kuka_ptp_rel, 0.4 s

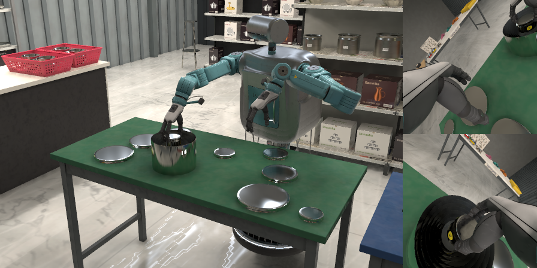R joints 92 2 -69 49 48 -68 36, 708 -17 138, 0 0 -100, 99 17 1, 63, tips 16 9 124, 21 86 126, 4 87 125. L joints 90 63 -58 115 66 -87 46, 534 300 230, 0 0 -100, -100 0 0, 87, tips 15 4 125, 21 -98 126, 4 -98 125. Torso joints 237. Base. Camera 1753 1317 803, -63 -69 -36, -74 67 -1

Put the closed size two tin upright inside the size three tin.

R: PTP_REL {A1 -2.86, A2 0.06, A3 -0.66, A4 -0.08, A5 -1.83, A6 2.47, A7 0.80}
R: GRIP(47.9)
R: SET_thumb({thumb_x -1.4, thumb_y -0.6, thumb_z 0.7})
R: SET_middle({middle_x 0.7, middle_y 0.7, middle_z 0.9})
L: PTP_REL {A1 -0.01, A2 0.06, A3 0.02, A4 0.04, A5 0.02, A6 0.02, A7 0.00}
L: GRIP(87.1)
